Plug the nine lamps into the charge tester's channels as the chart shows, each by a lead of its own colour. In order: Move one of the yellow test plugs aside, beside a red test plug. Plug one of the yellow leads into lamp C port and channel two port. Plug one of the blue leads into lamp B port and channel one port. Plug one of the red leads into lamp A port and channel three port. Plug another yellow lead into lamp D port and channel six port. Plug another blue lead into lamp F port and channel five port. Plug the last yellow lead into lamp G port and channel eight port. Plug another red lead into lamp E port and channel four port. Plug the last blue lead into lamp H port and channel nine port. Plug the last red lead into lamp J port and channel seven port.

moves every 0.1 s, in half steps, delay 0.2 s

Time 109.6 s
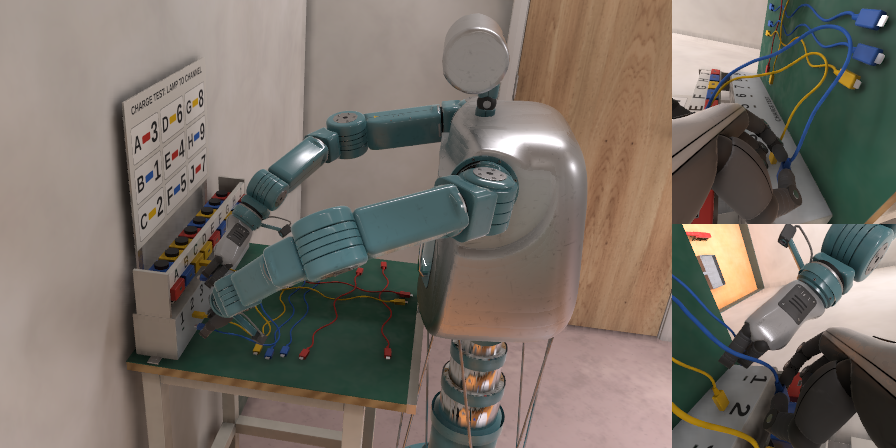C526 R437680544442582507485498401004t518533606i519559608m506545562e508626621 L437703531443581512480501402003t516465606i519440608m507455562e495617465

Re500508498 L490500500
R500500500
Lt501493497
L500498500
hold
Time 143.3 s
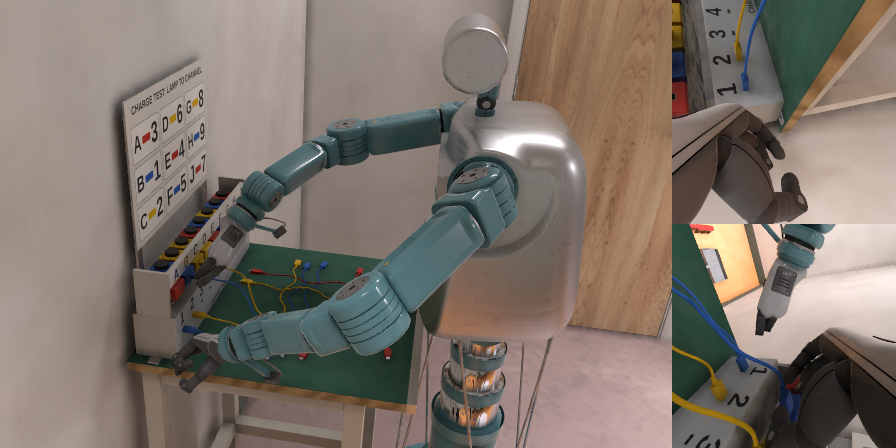C526 R434681545441580509485500401013t513526608i518564607m507544574e509628619 L429709499431565468542500409010t517471606i518435607m506457574e512634449

Rt502501500
hold
hold
R511488502 L504494499
R523478506 L511486496
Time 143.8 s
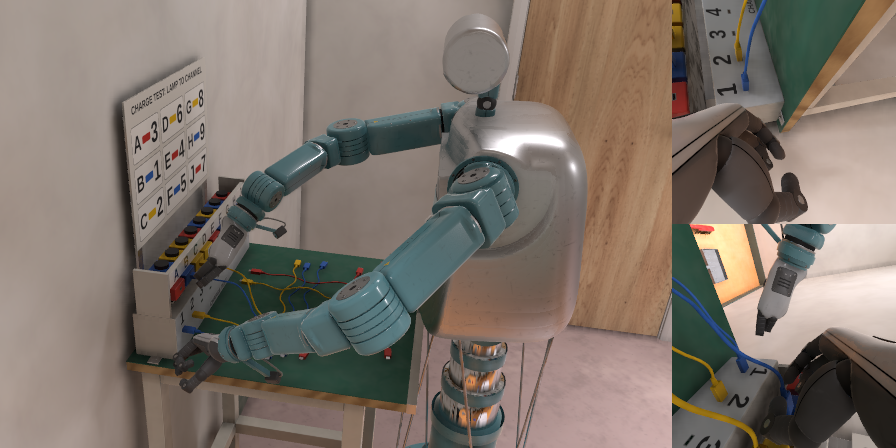C526 R434681545441580509485500401009t518530607i518564607m507544574e509628620 L429709499431565468542500409010t517471606i518435607m506457574e512634449

R536472518500502500500 L517478491
R545476532500504500500 L517476485
R554486551500514498500 L521474480
R561494564500524498500 L526472475
R562500570500532498500e517510570 L536472483501496496500
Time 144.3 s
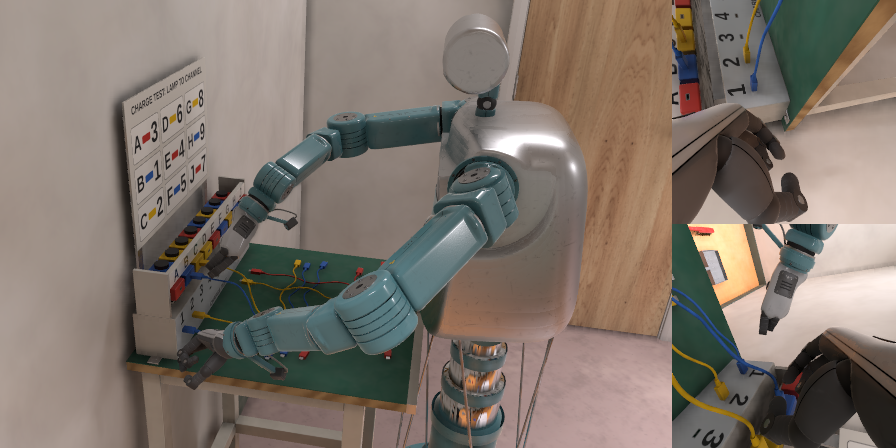C526 R442676550441580510483500401009t518530607i518564607m507544574e509626633 L432704497431565468542500409010t517471606i518435607m506457574e515631445

R560502572500538498500 L544476498503492493500
R558506571500540498500 L548486520504490491500e507486493
R557506569500540498500 L550494538506488491500e494494503
R555508569500540498500 L548502550506486489500
R555508569500540498500 L546506552506484489500
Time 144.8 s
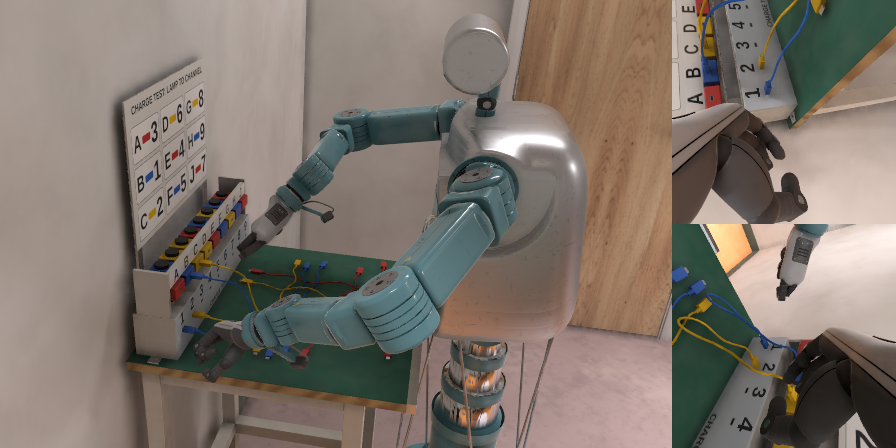C526 R458676569448581527454500411009t518530607i518564607m507544574e514630648 L443699497436569466547500412010t517471606i518435607m506457574e519626441

R555506569500540498500 L545508555506486489500
R555506569502540498500 L545506555506486489500
R555508569502540498500e517512525 L545506555506484491500
R557510569502540498500 L544506553506482491500
R557514565502540498500 L546504552506480491500
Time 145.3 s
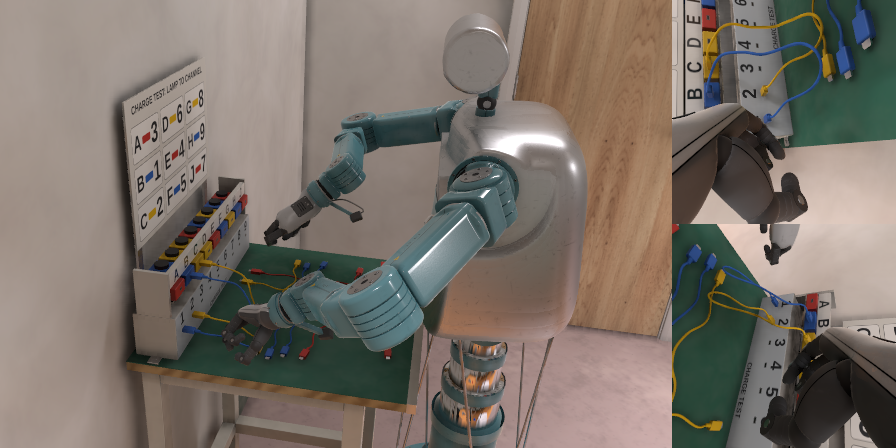C526 R473677587461582542426499432009t518530607i518564607m507544574e520635657 L456700511448576463558500419010t517471606i518435607m506457574e513631447

R556518559502540498500 L546502551505478493500e466526545
R554524551502540498500 L545500545503476495500
R555530545502540500500 L541500537503476495500
R554534539502540500500e513534494 L538498532502474498500
R555536533500538498500e483480487 L536496528500474500500
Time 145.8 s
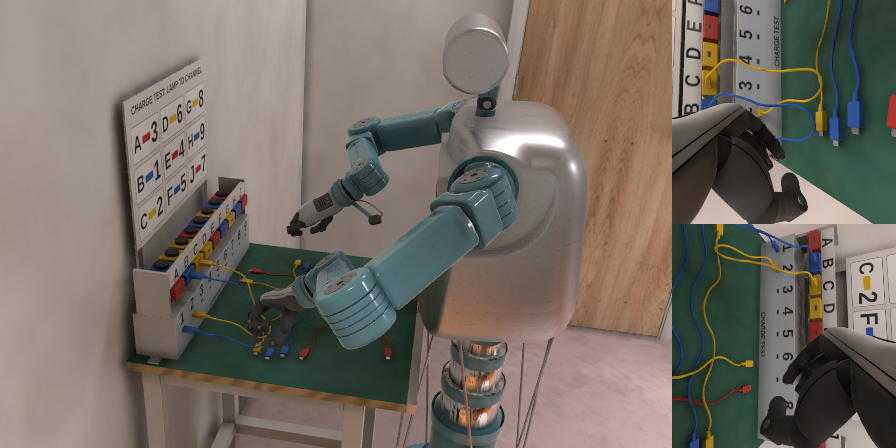C526 R488681603478582552408500462009t518530607i518564607m507544574e525642660 L468701523460581457573500432010t517471606i518435607m506457574e505639458

R552538531500538498500e449416475 L533496526500474500500
R549536534502540500500e442402462 L533500522500474500500
R549536536502542500500e456428457 L534504520498476500500
R551538535502540498500e470458459 L536510520498478500500
R553544533504538497500e478484459 L535520516500480500500
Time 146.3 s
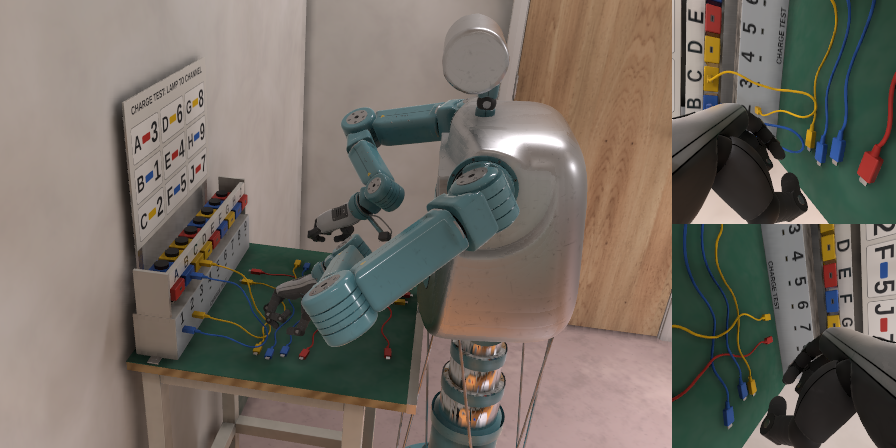C526 R503691612497582557400499496009t518530607i518564607m507544574e516628654 L478701530472582450587500450010t517471606i518435607m506457574e501647472

R554550529506536497500e485506460 L533526512500484500500
R550556519508528497500e490524459 L527530505500490500500
R541556511509518496500e495532460 L523528502500494500500
R531548504509508496500e497534464 L516524501
R522536500508504499500e499528472 L510520500
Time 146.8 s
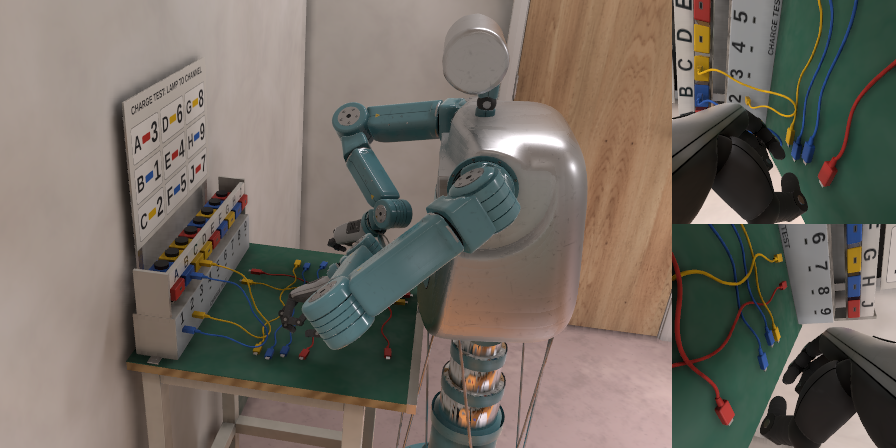C526 R517703619515580559403500525009t518530607i518564607m507544574e513630643 L486707532479582447593500463010t517471606i518435607m506457574e503655479

R512520498 L506514499
hold
R500502500
hold
hold
